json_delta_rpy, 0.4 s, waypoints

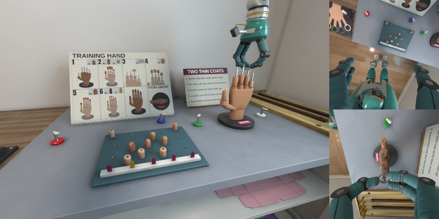R 506 -550 211, -5 -1 -100, 97 -24 -5, 15, tips 0 -18 130, 12 14 130, -12 14 131. L 435 -66 406, 0 0 -100, 0 -100 0, 126, tips 0 75 145, 12 -74 147, -12 -74 147. Base. Head -28 22. Camera 189 -44 263, 82 -44 -38, -47 -88 0

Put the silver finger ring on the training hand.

{"right": {"position": {"x": -0.6, "y": 0.4, "z": -10.6}, "grip": 0.00, "thumb": {"thumb_x": 0.0, "thumb_y": 5.9, "thumb_z": -3.1}, "index": {"index_x": 0.0, "index_y": -4.0, "index_z": -1.9}, "middle": {"middle_x": 0.0, "middle_y": -5.0, "middle_z": -2.2}}, "left": {"position": {"x": -0.1, "y": 0.3, "z": -0.4}, "rotation": {"roll": -0.1, "pitch": 0.1, "yaw": 0.1}}, "base": {"forward": 0.1, "left": 0.1, "turn_left": 0.0}, "head": {"pan": -0.8, "tilt": -0.7}}
